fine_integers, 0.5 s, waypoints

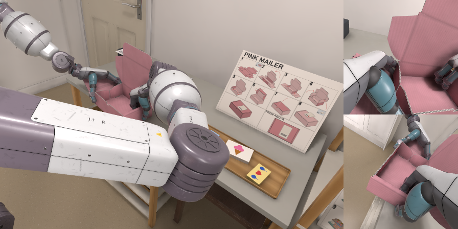R 693 -94 27, 0 -9 -100, 12 99 -9, 15, tips 22 41 151, 30 75 153, 6 79 152. L 694 119 34, -2 -76 -64, -100 3 -1, 119, tips 20 27 144, 30 -140 148, 6 -133 151. Base. Camera 135 -665 641, 64 47 -60, 64 -76 9
69272,-9433,2719,1818,31305,-1394,1546,2207,4106,15137,3000,7522,15259,620,7862,15209,69404,11934,3378,16730,-17300,7869,11900,1966,2663,14426,3022,-13990,14835,568,-13342,15124,0,0,0

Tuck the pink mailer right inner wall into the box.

69379,-9707,3162,1700,31185,-75,0,2375,6493,14289,2909,5968,14734,612,6962,15026,69325,11743,3221,16667,-17321,7783,11900,1917,1636,14742,2916,-11966,15486,645,-12823,15279,-2,3,2
